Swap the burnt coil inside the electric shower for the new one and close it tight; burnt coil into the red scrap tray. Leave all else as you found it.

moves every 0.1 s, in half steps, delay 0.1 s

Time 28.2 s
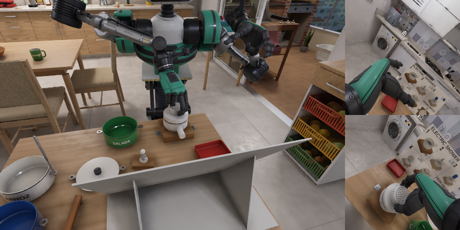C536 R507590397500600500560500420051t515513624i523579625m506579625r490542556l478542551e412521434 L557535396448528419415493552096t515512623i524395624m506394625r490459567l479461560e606587476

R502504499503414497500
R502504499503416497500t501534492e487590479
R502502499504410499500t501533492i499486498m500486497e501610472
R502502499506402498500t500530493i499489498m500488497
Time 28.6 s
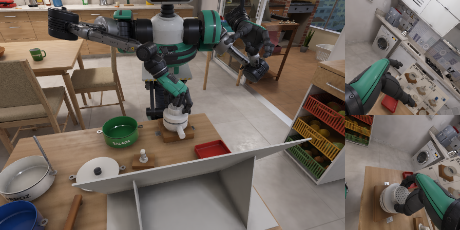C536 R507590397500600498595500470050t515513624i524578625m506578625r490543556l478542551e406534433 L557535396448528419415493552096t515512623i524395624m506394625r490459567l479461560e606587475

R502502499506396498500t499527495i499490499m500489498
R504502499503390497500t499525495i499491499m500490498
R504502499504388499500t498524496m500491498
R506500498504388499500t498523496i499491499e608510469
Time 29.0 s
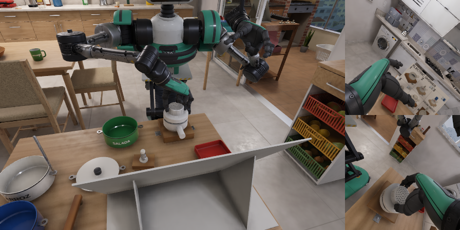C536 R507590397500600498591501542051t515513624i524578625m506579625r490543556l478542551e415548426 L557535396448528419415493552096t515512623i524395624m506394625r490459567l479461560e606587475

R506500498504388499500e615490477
R506500500504388499500t498525495i499490499m500489498
R506498500504388499500t497528494i499487498m500487497e615488496
R506498500504392501500t498531493i498485498m500485497e607468505
